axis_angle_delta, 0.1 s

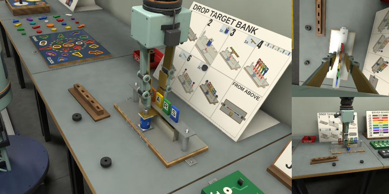R 454 -678 91, 0 0 -100, 100 2 0, 38. Base. Camera 81 -1218 506, 45 71 -54, 86 -51 6

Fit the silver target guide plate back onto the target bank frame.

position: 0.0 0.0 0.0; gripper: 4.3
base: 0.0 0.0 0.0
